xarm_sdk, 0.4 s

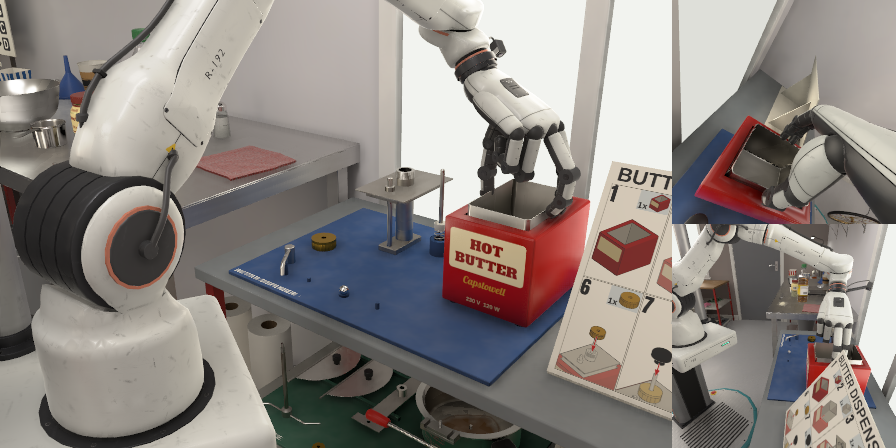R 676 220 182, -2 -2 -100, 39 -92 1, 100, tips 21 8 179, 33 128 179, 9 131 178, -14 58 86, -30 58 78. Base. Camera 69 -598 552, 32 86 -39, 93 -35 -3
arm.set_servo_cartesian([675.5, 220.0, 182.2, 179.5, 1.3, 22.8])
arm.set_gripper_position(623)
arm.move_thumb(21.1, 8.2, 178.6)
arm.move_index(33.4, 128.2, 179.0)
arm.move_middle(8.9, 130.8, 178.1)
arm.move_ring(-13.7, 58.1, 85.6)
arm.move_little(-29.9, 57.5, 77.5)
base.move(0.0, 0.0, 0.0)

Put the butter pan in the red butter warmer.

arm.set_servo_cartesian([662.6, 253.7, 213.3, 179.3, 1.5, 30.8])
arm.set_gripper_position(430)
arm.move_thumb(21.3, 27.2, 177.3)
arm.move_index(33.0, 114.7, 178.4)
arm.move_middle(8.8, 118.4, 176.7)
arm.move_ring(-14.7, 59.5, 80.4)
arm.move_little(-30.4, 59.3, 72.5)
base.move(0.1, -0.2, -0.1)
